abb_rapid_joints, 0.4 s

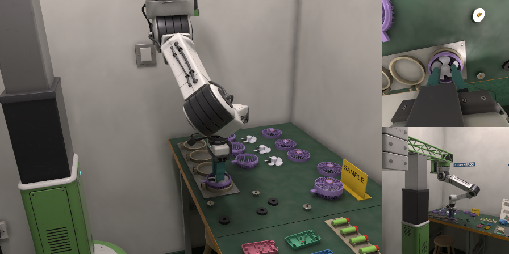R joints 92 73 -140 138 -141 74 -118, 452 -58 51, 0 0 -100, 0 -100 0, 31. Torso joints 529. Base. Camera 129 -1095 672, 20 90 -38, 97 -24 -4
MoveAbsJ [91.9,73.3,-140.5,138.1,-140.8,73.8,-118.0], vmax, fine, tool0;
g_MoveTo 30.6;
Set_torso [528.9];
Set_base [0.0,0.0,0.0];

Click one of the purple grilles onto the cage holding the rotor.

MoveAbsJ [90.0,74.4,-134.0,138.9,-134.7,76.3,-119.0], vmax, fine, tool0;
g_MoveTo 36.6;
Set_torso [530.0];
Set_base [0.1,0.0,0.0];
